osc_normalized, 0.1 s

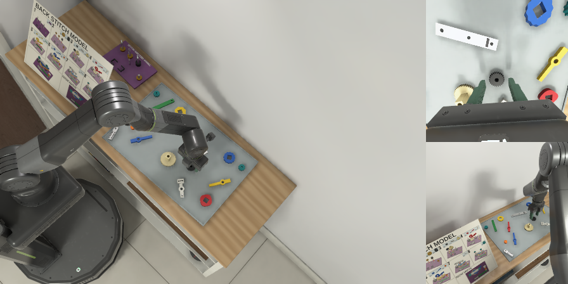R 524 -337 892, 0 0 -100, 4 -100 0, 51. Base. Camera 96 -619 2376, 35 18 -92, 67 -73 11

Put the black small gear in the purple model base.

[0.001, 0.000, -0.032, 0.000, 0.000, -0.056, 0.08, 0.000, 0.000, 0.000]
